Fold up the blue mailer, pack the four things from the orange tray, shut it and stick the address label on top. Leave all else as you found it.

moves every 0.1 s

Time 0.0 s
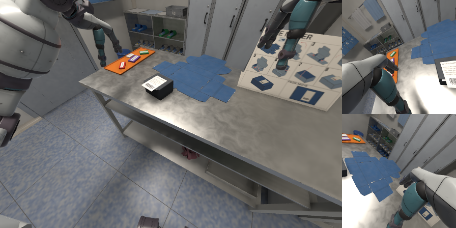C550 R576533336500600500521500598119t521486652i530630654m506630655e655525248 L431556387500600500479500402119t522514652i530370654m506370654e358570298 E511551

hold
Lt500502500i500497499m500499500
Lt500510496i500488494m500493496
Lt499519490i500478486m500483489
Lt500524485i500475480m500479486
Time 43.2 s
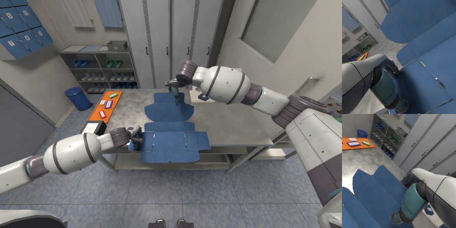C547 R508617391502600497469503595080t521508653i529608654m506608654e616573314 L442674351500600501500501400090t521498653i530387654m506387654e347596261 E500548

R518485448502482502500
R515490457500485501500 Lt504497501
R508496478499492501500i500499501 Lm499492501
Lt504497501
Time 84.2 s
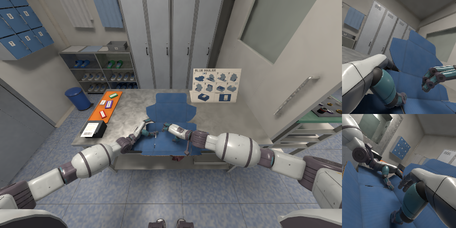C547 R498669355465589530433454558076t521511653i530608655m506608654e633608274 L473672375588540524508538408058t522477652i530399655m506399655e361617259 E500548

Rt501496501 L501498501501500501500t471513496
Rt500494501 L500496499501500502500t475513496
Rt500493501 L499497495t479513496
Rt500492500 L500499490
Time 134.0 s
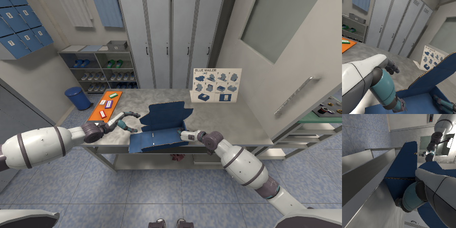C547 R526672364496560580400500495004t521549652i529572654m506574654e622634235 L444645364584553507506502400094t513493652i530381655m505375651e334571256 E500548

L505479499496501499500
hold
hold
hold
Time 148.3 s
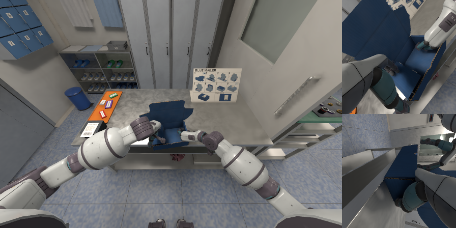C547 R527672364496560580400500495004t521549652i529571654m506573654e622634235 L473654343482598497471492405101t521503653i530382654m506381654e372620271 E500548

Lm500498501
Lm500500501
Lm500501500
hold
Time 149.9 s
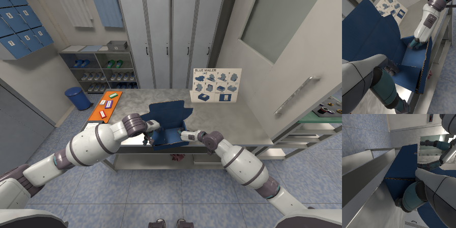C547 R527672364495560580400500495004t521549652i529571654m506574654e622633235 L469654344481598500446489416100t521502653i530382654m506382654e363612271 E500548

L498503511501515499500t500495500i500506500m500505500
L497502512500518499500t500495500i500506500m500505500
L497502510500519499500t500495500i500506500m500505500
L498501509500519500500t500495500i500506500m500505500
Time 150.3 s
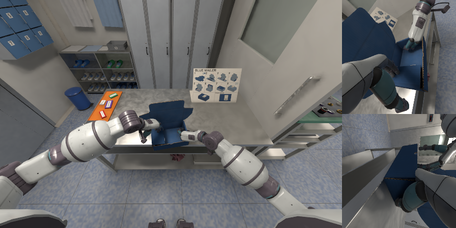C547 R527672364495560580400500495004t521549652i529571654m506574654e622633235 L469655348483598506427491432085t521496653i530390654m506390654e359607271 E500548

L499501507499519500500t500495500i500506500m500505500
L499501508499518500500t500495500i500506500m500505500
L500501508499518499500t500495500i500506500m500505500
L501502507500519499500t500495500i500506500m500505500
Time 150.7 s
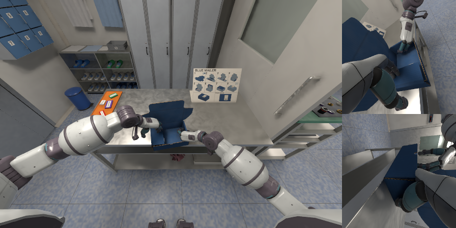C547 R526672364495560580400500494004t521549652i529571654m506574654e622633235 L468655351485598510411491454073t521490653i529397654m506396654e357601275 E500548

L501501507500519500500t500495500i501506500m500505500
L501501506499517500500t500495500i501505500m500505500
L502502505499514500500t500496500i500505500m500505500
L503502504500508499500t500496500i500505500m500505500
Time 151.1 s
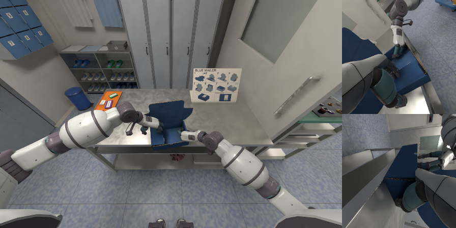C547 R526672364495560580400500494004t521549652i529571654m506574654e622633235 L469655353488598513403491478061t521484653i530403654m506402654e357599278 E500548

L503502503t500496500m500505500
L503504502500500498500t500496500i500504500m500505500
L503506502500500497500t500496500i500504500m500505500
L503509501501500497500t500496500i500504500m500505500
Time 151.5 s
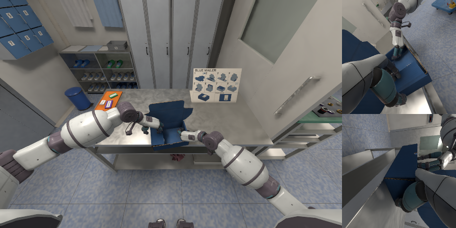C547 R526672364495560580400500494004t521549652i529571654m506574654e622633235 L470656354492599514402495481051t521480653i530408654m506409654e358599278 E500548

L503510501501500497500t500496500i500503500m500505500
L502512501500500497500t500496500i500503501m500505500
L502512502500500497500t500496500i500503501m500505500
L501513501t500495500i500503500m500505500
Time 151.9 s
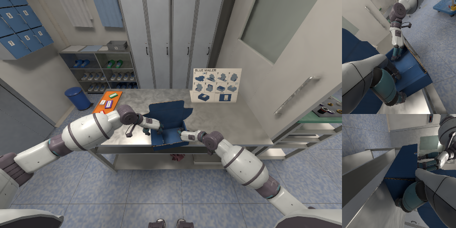C547 R526672364495560580400500494004t521549652i529571654m506574654e622633236 L472660354497599514402500481041t521475653i530413655m506415654e358601276 E500548

L501513501t500495500i500506500m500504500
L500513501t500501500m500498501
L499513501i500504500
L498512500t500498500i500501500m500500501e499500499
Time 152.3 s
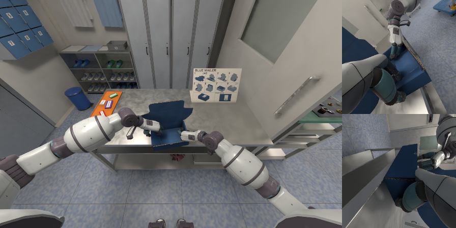C547 R526672364495560580400499494004t521549652i529571654m506574654e622633236 L472665354497599515402500481037t521474653i530418655m506416655e358603275 E500548

L497511500t501492499i500503499m500503499
L496510500
L496509500t500493499i500504499m500503499
L496508500
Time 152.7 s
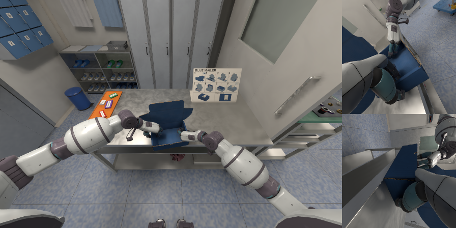C547 R526672364495560580400499494004t521549652i529571654m506574654e622633235 L470668354497599515402500481027t522467653i530420654m506419654e358602274 E500548

L495507500
L495507500t500497500i500503500m500502500
L495506500t500496500i500504500m500502500
Lt500496499i500505499
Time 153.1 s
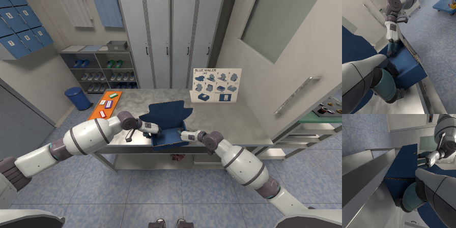C547 R526672364495560580400499494004t521549652i529572654m506574654e622633235 L469670354498599515402501481023t522463652i530420654m506420654e357602273 E500548

Lt500496499i500506499m500503500
Lt500496499i500507498m500503499
Li500507498m500504499
R500501501500500500500 L500501501500500500500t501495499i500508498
hold
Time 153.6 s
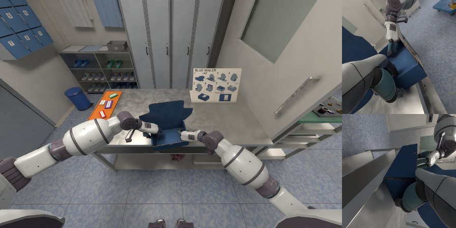C547 R526673363496563577400500494004t521549652i529572654m506574654e622633236 L469670353498599515402501481020t522462652i530421654m506421654e357603273 E500548

Lt501491498i500510498m500506499
Lt501489497i500510498
Lt501488496i500511497m500506498
R501503499503500500500 L499502499t501486496i500512497m501506498
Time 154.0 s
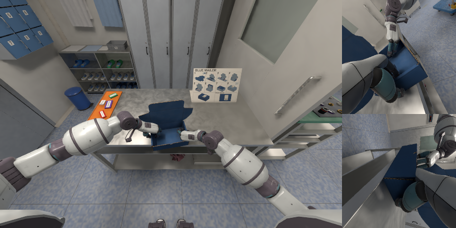C547 R526672364495561579400500494004t521549652i529572654m506574654e622633236 L469669354498599515402501481019t522462652i530423655m505422654e357602273 E500548

R501508499506500500500 L497504499t501485496
R502511498507499501500 L496505499500500502500t501484496i499513496m500506498
R502512499506499500500
Lt501484495i499515495m500508497
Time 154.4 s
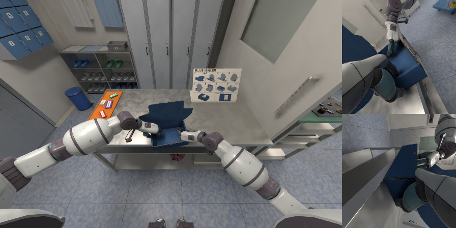C547 R526672365495557582400500495004t521549652i529572654m506574654e622634235 L469669354497599516402501481018t522461652i529422655m505422654e357602274 E500548

Lt501483494
hold
R502511499 L497504500t502482494i500516495m501508497
Lt502481494
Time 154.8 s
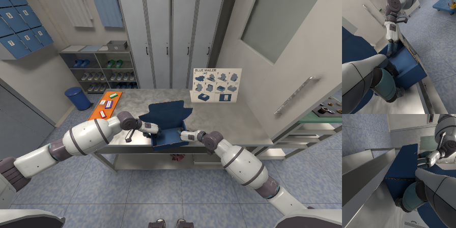C547 R526672364495560580400500494004t521549652i529572654m506574654e622633235 L469670354498599516402501481017t522460652i529423655m506422654e357602273 E500548

Lt502480493i500517494m500509497
L498503500
L499502499t502479493i500518494m500509497
L500501499
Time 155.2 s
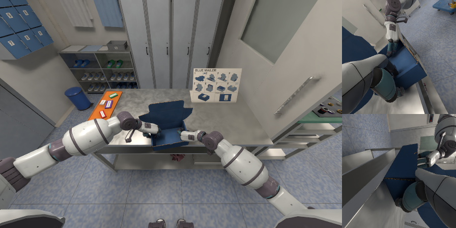C547 R526672364495560580400500494004t521549652i529572654m506574654e622633235 L469670353497599516402500481014t522459652i529425654m505424653e357602273 E500548

L500500500t502478492i500517494m501508497
L501499500t502476491i500517494m501508497
L502497500t502476491i499516494m501508498
L503497500t503476491
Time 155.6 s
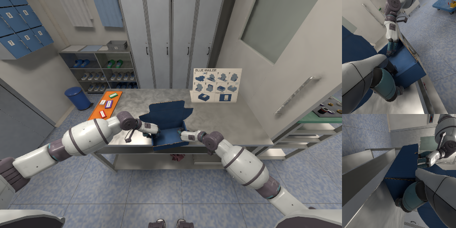C547 R527672364495559581400500494004t521549652i529572654m506574654e623633235 L468669353496599516402500481004t521455651i530431652m506430652e357602273 E500548

L503497500t504475491i499515495m500507498
L502497500t504473489i500516494m500508497
Lt504472488i500518493m500510496
Lt505470488i500519492m500511496
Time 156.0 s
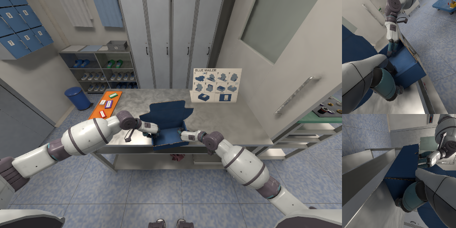C547 R527672364495559581400500494004t521549652i529572654m506574654e623633235 L468668353496599516402499481003t521455651i529431653m506430653e356602273 E500548

hold
Lt505468486i500520491m501511495
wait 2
L502501501506500501500t504471488i498518493
L501503502513500502500t503477491i498514495m500508496
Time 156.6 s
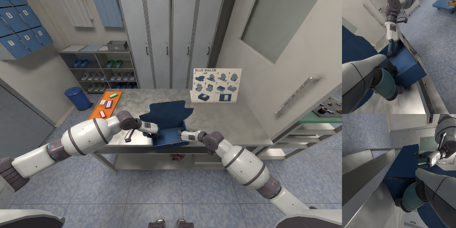C547 R527672364495559581400500494004t521549652i529572654m506574654e623633235 L468668353496598519402500481003t522455652i531432654m506431654e356602272 E500548

L500505501516501503500t502483495i498509497m500506497
L500505502516501504500t502488496i499506497m500505497
L499505503517501504500t501490497i500505498m500505498
L499506504517501504500t501493498i500504499m501505498
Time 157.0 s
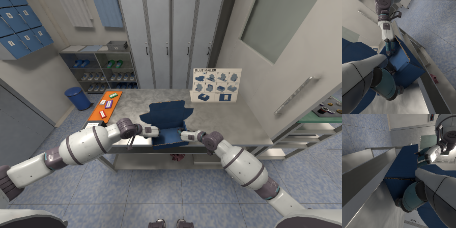C547 R527672364497559581400501496004t521549652i529572654m506574654e621634234 L468670355493591541402500482005t522455652i530431654m506429654e355605266 E500548

L498507504517501504500t501494499i500504499
L497507504517501504500t501496499i500504499
L497508504517501503500i500504499m500505498
L496508504515500503500
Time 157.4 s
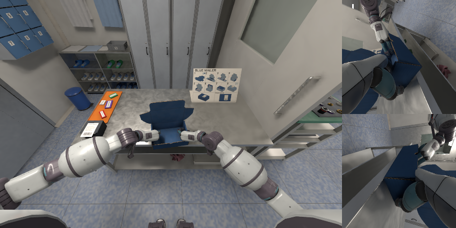C547 R527672364498560580400501497004t521549652i529572654m506574654e620635234 L468671356490578562401500484005t523455652i530430655m506429654e355610258 E500548

L496507504510500503500t500497499i500504499
Lm500505498
Lt500498500
Li499504499
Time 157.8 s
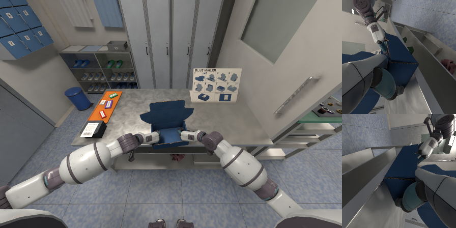C547 R527672364498560580400501497004t521549652i529572654m506574654e620635234 L468671357489572569401500485006t522455652i530429655m506429654e356613253 E500548

Lt500499500m500504498
L497506503502499501500i499503499
L497508503506499501500i500503499
L497509501509499502500t500499500m500503499
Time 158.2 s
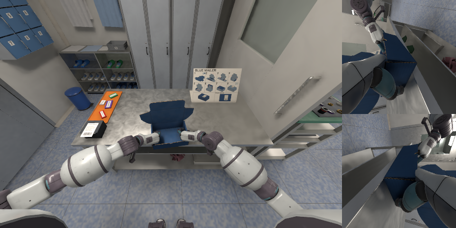C547 R527672364498560580400501497004t521549652i529572654m506574654e620635234 L468672357489568573401500485006t522456652i530429655m506429654e357615251 E500548

L497508500510499502500
L497508500510500502500t500500499
L497509501509500503500i500502499
L497510501507500503500i500503499m500502500
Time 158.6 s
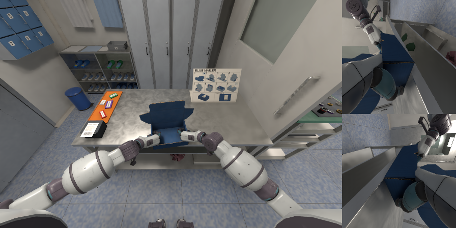C547 R527672365498557582400501497004t520549652i529572654m506574654e620635234 L468672358487560579401500484007t522457652i530429655m506429654e359620245 E500548

hold
L496510502505500501500
hold
L497509502505500501500
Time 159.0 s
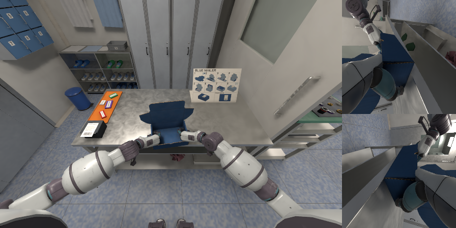C547 R527672364498558581400501497004t520549652i529572654m506574654e620635234 L468672357487561578401500484007t522456652i530429655m506428655e359620245 E500548

L497507502499500500500t499500500
L498504502492500498500
L498501503487500497500
L498498502484500497500
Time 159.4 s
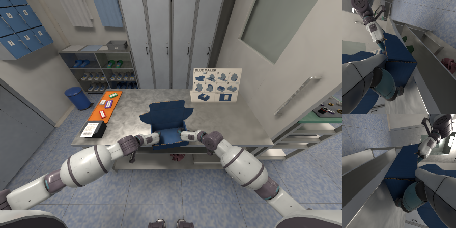C547 R527672364497560580400501496004t521549652i529572654m506574654e621634234 L468672356489573568401500483007t522457652i530429655m506429655e357615251 E500548

L499497501482500497500
L499496501481500497500
L500495501481500497500m500501499
L500496501480500496500i500502499
